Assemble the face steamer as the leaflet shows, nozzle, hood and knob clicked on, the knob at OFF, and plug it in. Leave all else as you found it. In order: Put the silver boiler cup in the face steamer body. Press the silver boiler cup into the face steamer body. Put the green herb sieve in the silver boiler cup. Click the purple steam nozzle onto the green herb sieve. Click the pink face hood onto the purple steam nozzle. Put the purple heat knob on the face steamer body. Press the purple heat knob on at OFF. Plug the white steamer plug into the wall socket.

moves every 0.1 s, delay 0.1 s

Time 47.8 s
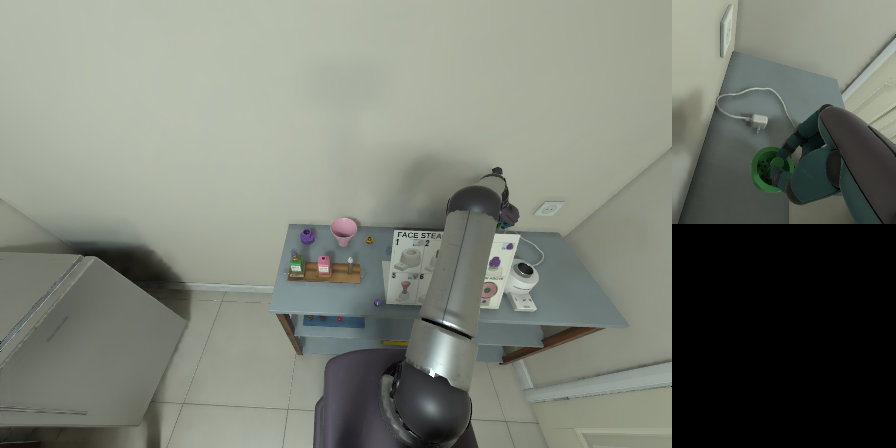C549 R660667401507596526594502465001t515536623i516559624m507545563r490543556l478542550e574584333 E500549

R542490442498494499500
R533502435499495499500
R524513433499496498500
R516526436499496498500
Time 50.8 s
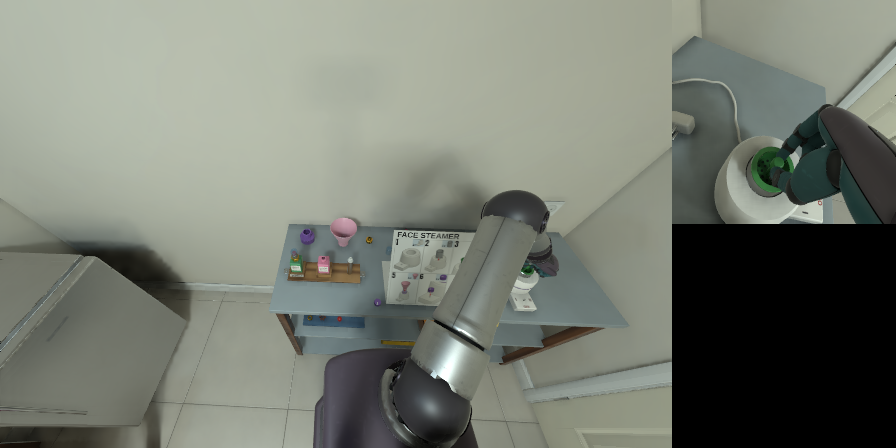C549 R678685362507597525598498479001t515536623i516559624m507545563r490543556l478542550e585580324 E500549

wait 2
Rt501506498i501493498
Rt500500501i500499500
Rt500498500i500502500
Rt500496500i500504500
Rt500496500i500505500
Rt500497500
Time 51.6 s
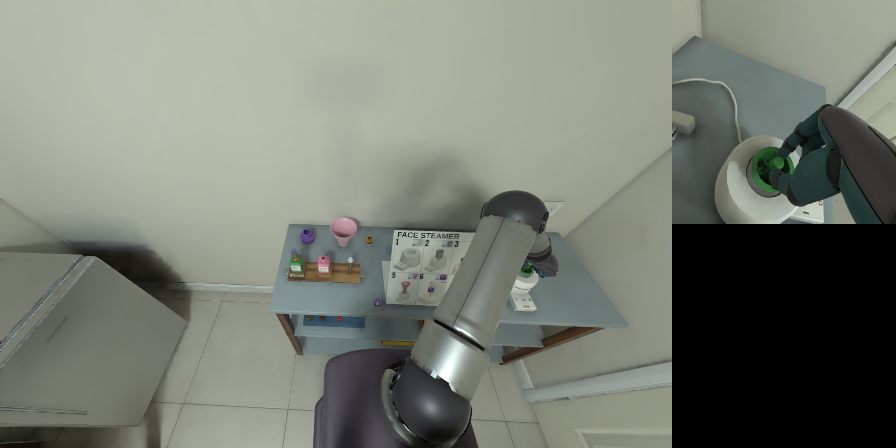C549 R678686362508597525598498479005t515533623i516562624m507545563r490543556l478542550e585580325 E500549

Rt500496500i499503500m500499504r500499502l500499501
Rt500496501i499503501m500499507r500498506l501498505
Rt500496501m499498507r500498504l500498504
Rm499500506r500498507l501498506
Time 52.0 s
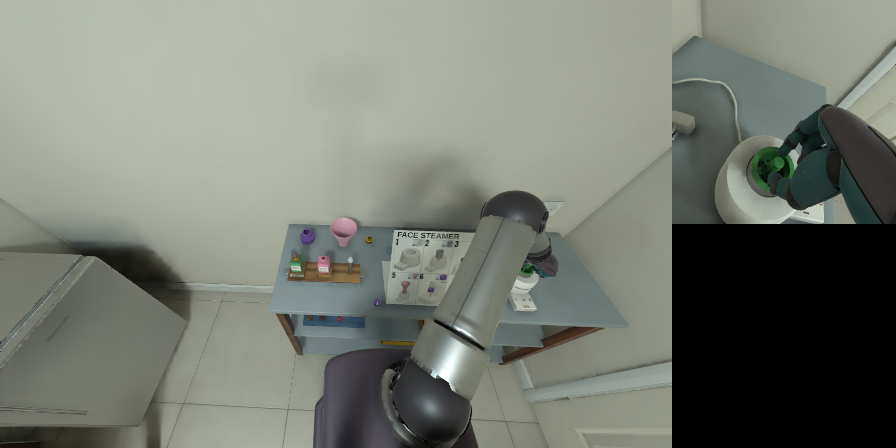C549 R678686362508597525598498479012t515528624i515566625m507543568r490542559l478540553e585580325 E500549

Ri500501500m499500505
Rm500500502r500499505l501500504
R499494499m500501502r500500502l500500502
R499487497l500500502e500490494
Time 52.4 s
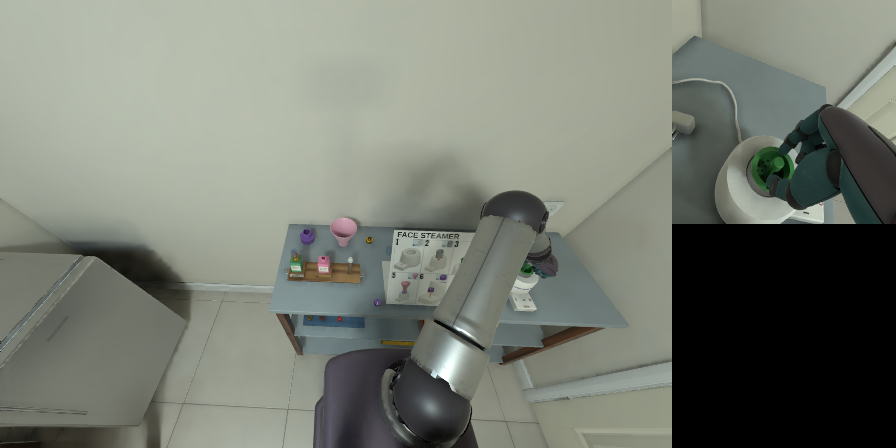C549 R678686362508597525598498479014t515526624i515568626m506543573r490540565l479539558e585580325 E500549

R498474495r500500501e498480489
R497459493e496469483
R496446494501499499500t500488500i500511500e492462479
R496435500502497498500t500484500i500515500e489458476
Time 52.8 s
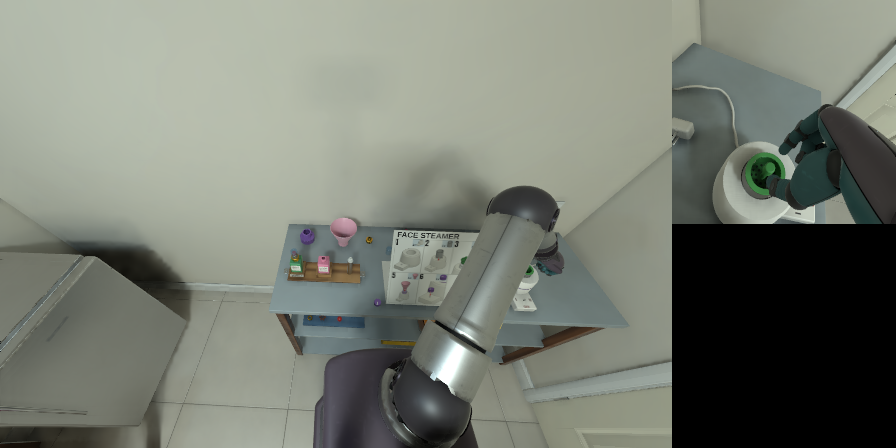C549 R678677360508597525598498479015t515526624i515569626m506544574r490540566l478539560e584575322 E500549

R494430506503495497500e485458475
R492427512504494495500e483460474
R485429517505492495500e479462475
R475433522505490495500e475464477
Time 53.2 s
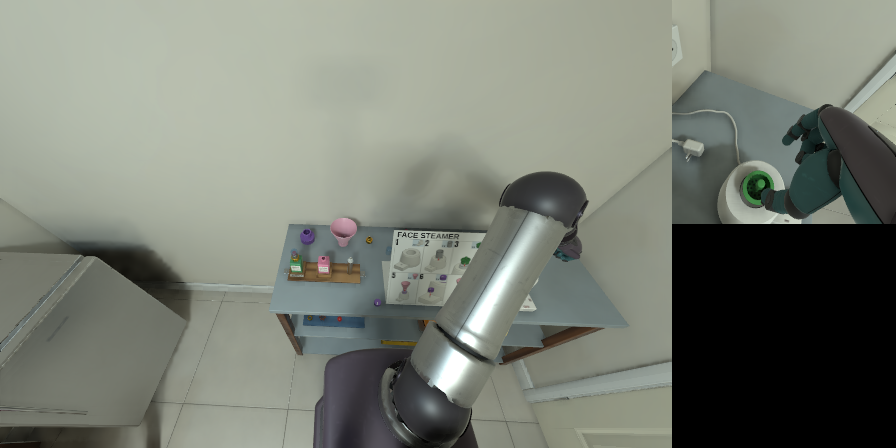C549 R677656363510595528598495483038t515511624i515583626m506544574r490540566l478539560e580562315 E500549

R463442525505489496500e470466480
R451454528504488497500
R442468528504488498500
R435480528503487500500
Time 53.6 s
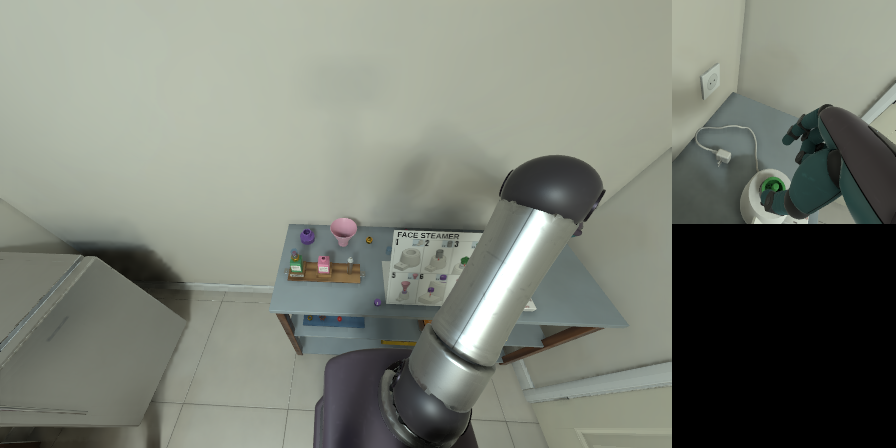C549 R665638371511593534599491495038t515510624i515583626m506544574r490540566l478539560e571551308 E500549

R431490525502487501500
R429496523501487501500
R428501521501487501500
R427504520501487502500
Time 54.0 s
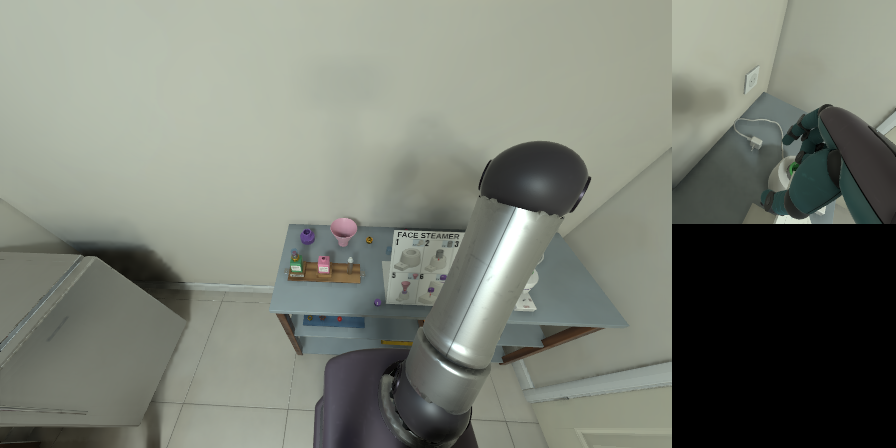C549 R644635380505593538599491508038t515510624i515583626m506544574r490540566l478539560e560544305 E500549

R427506518501487502500
R427508516501487503500
R427509515501487503500
R428510515501487503500
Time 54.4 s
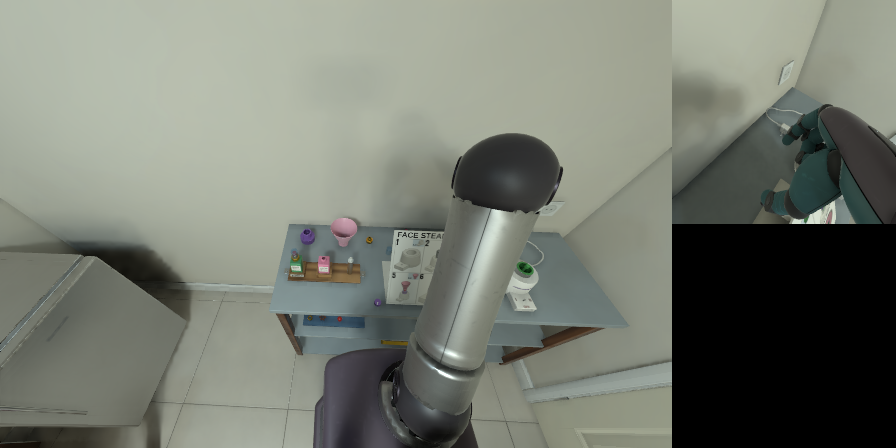C549 R621637386498592539597493522038t515510624i515583626m506544574r490540566l478539560e549541303 E500549

R428511515501487503500
R428512516501487503500
R427513516501488503500
R428513516501488502500
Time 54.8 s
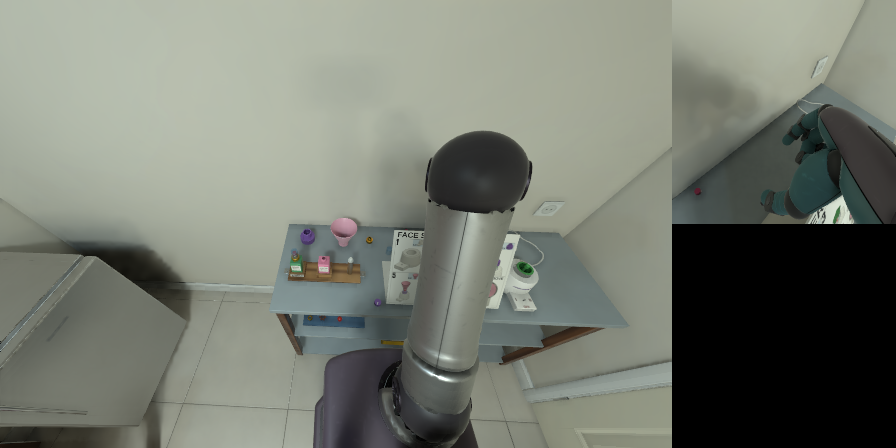C549 R598641391490592539593495535038t515510624i515583626m506544574r490540566l478539560e540540302 E500549

R428514515501488502500
R428514515501488502500
R428515514501488503500
R428515513501488503500
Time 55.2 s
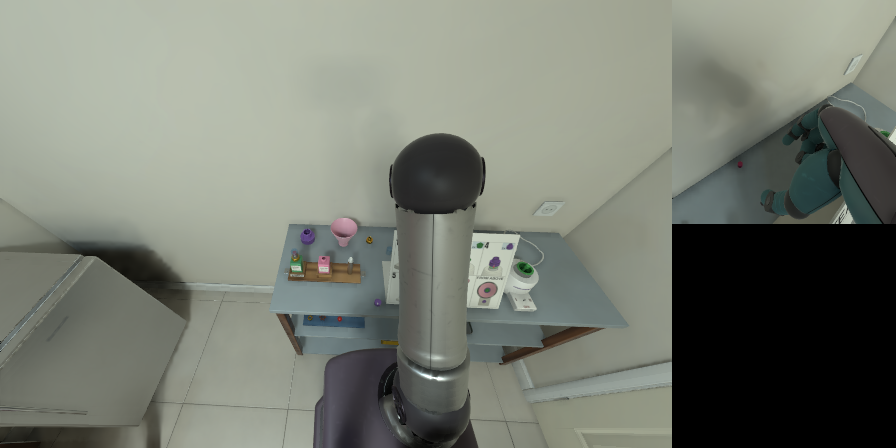C549 R575645396483591538588497547038t515510624i515583626m506544574r490540566l478539560e530541303 E500549

R428516512501488502500
R428516511501489502500
R428517510501489502500
R428517510501489502500
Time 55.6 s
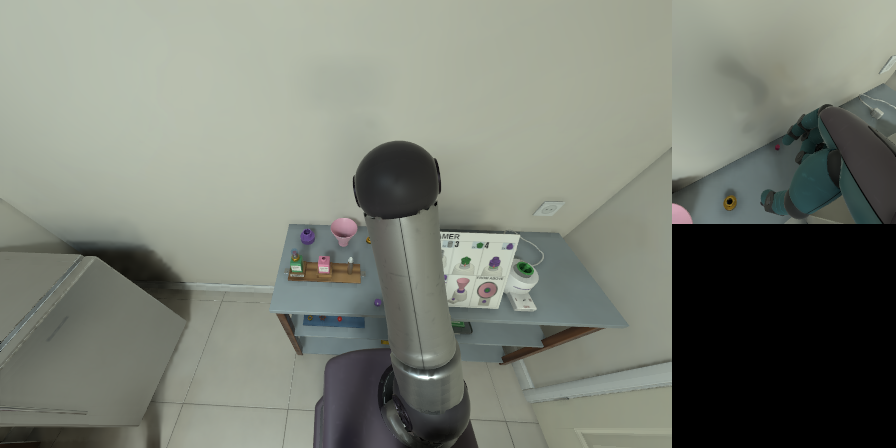C549 R552650401476590536582498558038t515510624i515583626m506544574r490540566l478539560e520544304 E500549

R429518510501489502500
R429519510502489502500
R430521510502489501500
R430524510502489501500
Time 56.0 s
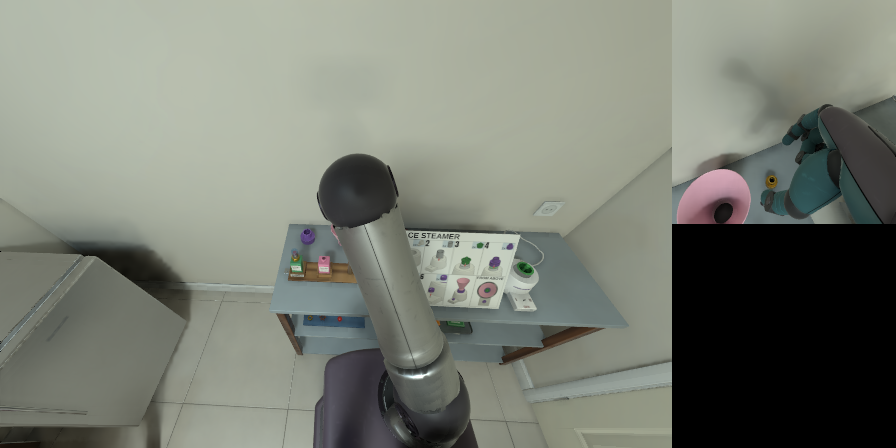C549 R529656404470589534574499567038t515510624i515583626m506544574r490540566l478539560e508549305 E500549

R432527512503489502500
R434530513503489502500e461535508
R437534514503490503500
R438538514503490503500
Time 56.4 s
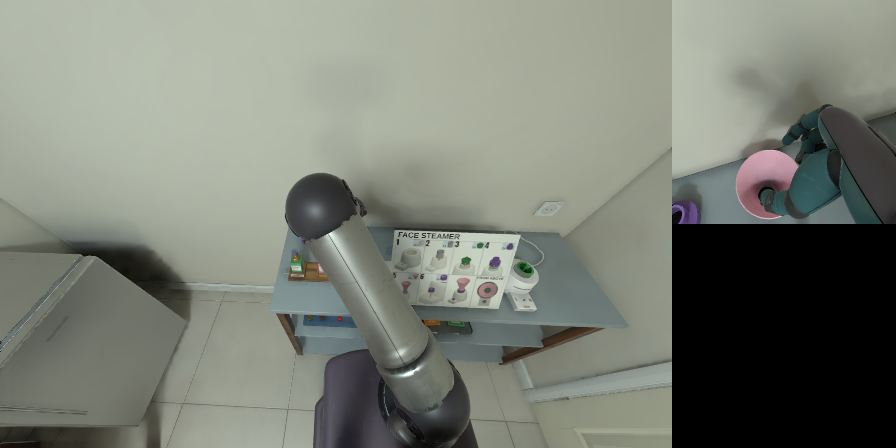C549 R507665408465588533566498575038t515510624i515583626m506544574r490540566l478539560e497557307 E500549

R441543513503491504500
R444547512503491504500
R448550510502491504500
R452551508501491504500
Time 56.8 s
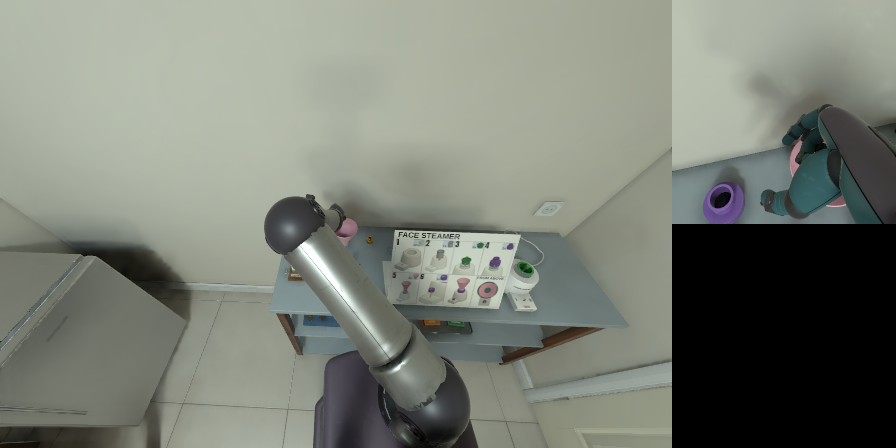C549 R488678413459586531558498582038t515510624i515583626m506544574r490540566l478539560e486571311 E500549

R460547505501493504500
R469539503501495504500e484541506
R479527501501496503500e488530503
Re493519502
